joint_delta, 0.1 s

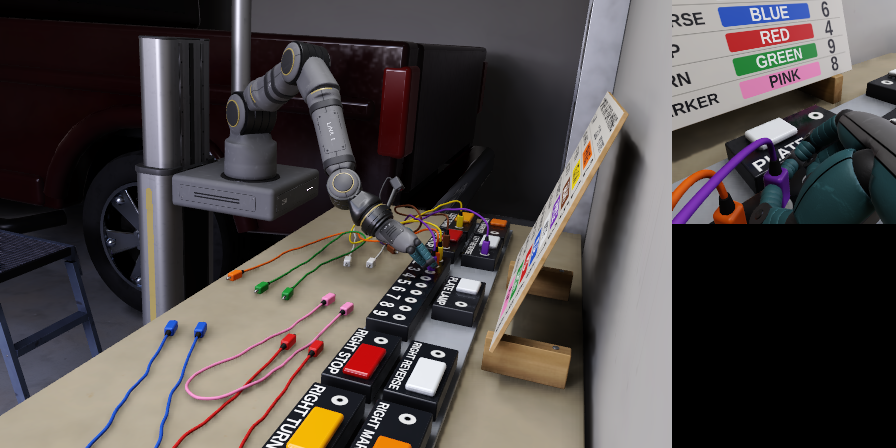R joints 31 53 -10 87 -51 -30 102, 598 -301 52, 65 36 -67, 52 -85 4, 4, tips 18 27 90, 15 49 92, 6 38 53. Torso joints 566. Base. Camera 775 -1322 432, -32 90 -29, 93 36 6

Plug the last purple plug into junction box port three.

R498518499494514496488496t500520488i504482487m500500500 B500500500
